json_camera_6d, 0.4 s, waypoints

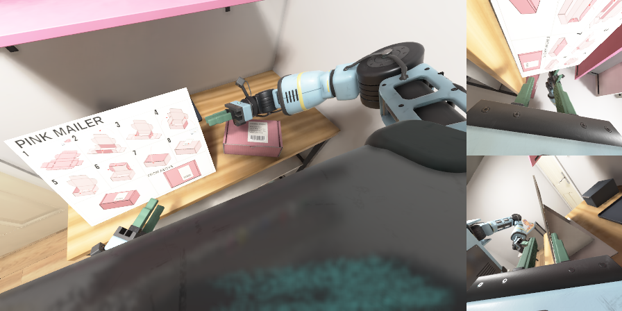R -72 -111 523, -90 37 -23, -37 -39 84, 30. L -211 140 448, 30 -76 58, 1 -60 -80, 40. Base. Camera 1354, 0 -54 -84
{"right": {"position": [-0.072, -0.111, 0.523], "rotation": [-0.221, -0.845, -0.487, -0.370, -0.389, 0.843], "gripper": 0.030}, "left": {"position": [-0.211, 0.140, 0.448], "rotation": [-0.954, -0.246, 0.171, 0.013, -0.604, -0.797], "gripper": 0.040}, "base": [0.000, 0.000, 0.000]}

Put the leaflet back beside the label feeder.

{"right": {"position": [0.011, -0.128, 0.489], "rotation": [-0.136, -0.871, -0.472, -0.240, -0.433, 0.869], "gripper": 0.030}, "left": {"position": [-0.211, 0.140, 0.448], "rotation": [-0.954, -0.246, 0.171, 0.014, -0.604, -0.797], "gripper": 0.040}, "base": [0.000, 0.000, 0.000]}
